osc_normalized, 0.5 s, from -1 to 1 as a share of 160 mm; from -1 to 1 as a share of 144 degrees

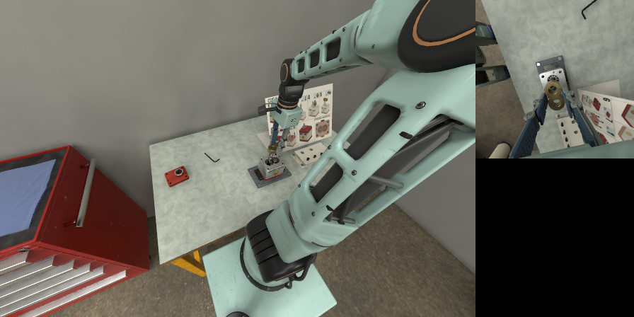R 356 -225 203, 1 0 -100, 100 0 1, 36. Base. Camera -9 104 662, 59 -25 -76, -39 -92 0

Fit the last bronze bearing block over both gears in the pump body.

[-0.004, -0.001, -0.061, 0.000, 0.000, 0.000, 1.00, 0.000, 0.000, 0.000]
